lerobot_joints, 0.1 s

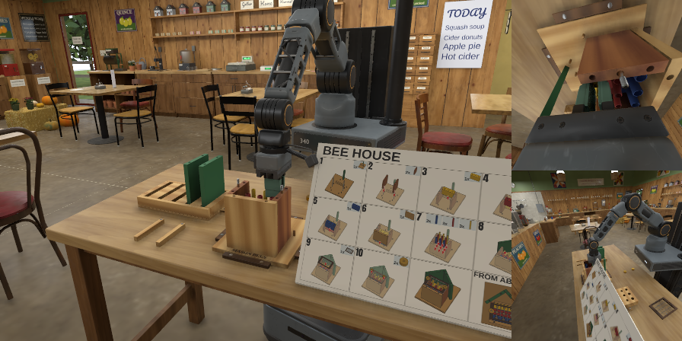R joints -11 48 90 0 42 -93, 561 96 135, 1 0 -100, 97 24 1, 9. Torso joints 578. Base. Camera 1210 562 468, -74 -59 -33, -62 78 -3
{"j1.pos": -10.8, "j2.pos": 47.5, "j3.pos": 90.0, "j4.pos": 0.1, "j5.pos": 42.0, "j6.pos": -93.0, "grip.pos": 10, "t1.pos": 577.8, "forward.pos": 0.0, "left.pos": 0.0, "turn_left.pos": 0.0}

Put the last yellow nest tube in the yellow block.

{"j1.pos": -10.8, "j2.pos": 47.9, "j3.pos": 90.1, "j4.pos": 0.1, "j5.pos": 41.6, "j6.pos": -93.0, "grip.pos": 15, "t1.pos": 577.8, "forward.pos": 0.0, "left.pos": 0.0, "turn_left.pos": 0.0}
